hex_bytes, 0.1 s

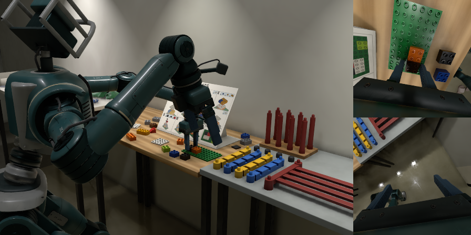R 64 264 790, 31 94 13, 39 0 -92, 110. L 63 556 1464, 1 100 0, -74 1 -67, 40. Base. Camera 584, 0 28 96, 100 1 0

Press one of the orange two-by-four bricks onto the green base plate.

8008008008008008000007F6803780800800800A1F800800800
